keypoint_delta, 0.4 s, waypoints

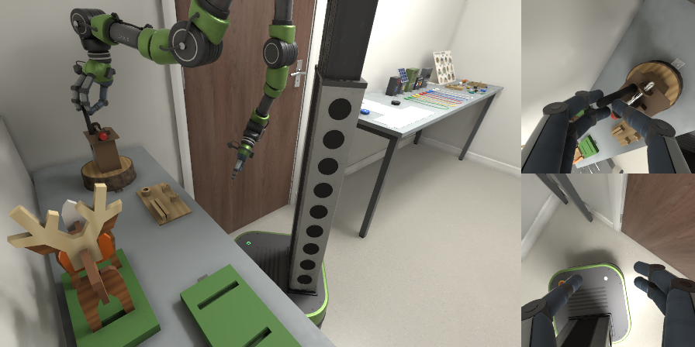R -85 661 1085, -32 95 -2, 16 7 98, 70, tips 0 -44 145, 12 43 146, -12 43 146. L -498 271 770, -19 77 -61, 23 64 73, 5, tips 0 13 145, 12 -15 147, -12 -3 144. Base. Camera 1312, 3 52 85, 100 -5 0

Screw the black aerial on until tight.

R500500500500499495501500504t500500500i500500500m500500500 L552499436405497597387503626t500491497i500510496m500503499 B500500500
